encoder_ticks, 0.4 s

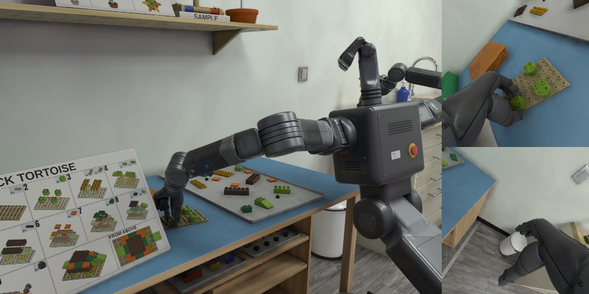R joints 68 123 -26 132 112 -66 24, 320 -387 1003, 0 0 -100, 100 0 0, 96, tips 15 -12 123, 21 106 124, 4 106 125, -13 107 122, -28 104 102. L joints 73 115 -87 92 134 -38 -54, 310 636 766, 0 0 -100, -99 14 0, 26, tips 14 -24 124, 24 -65 126, 5 -65 125, -10 -43 56, -22 -42 51. Torso joints 152. Base. Camera -658 1149 1254, 79 -57 -23, -58 -81 0
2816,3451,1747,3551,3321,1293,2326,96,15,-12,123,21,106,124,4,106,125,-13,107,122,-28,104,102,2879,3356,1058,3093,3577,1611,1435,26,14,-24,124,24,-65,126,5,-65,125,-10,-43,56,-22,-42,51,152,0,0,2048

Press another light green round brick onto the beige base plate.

2819,3453,1746,3552,3322,1293,2325,96,15,-12,123,21,106,124,4,106,125,-13,107,122,-28,104,102,2873,3365,1079,3098,3569,1595,1448,34,14,-19,125,24,-72,126,5,-73,125,-10,-42,58,-22,-41,52,152,0,0,2048
